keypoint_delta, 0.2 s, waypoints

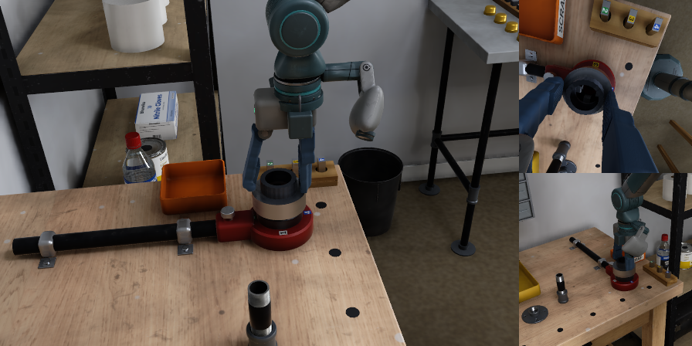R 34 501 725, 0 100 0, 100 0 3, 65. Camera 594, -3 55 83, 100 5 0

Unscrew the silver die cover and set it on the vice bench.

R484500475536500571468500429
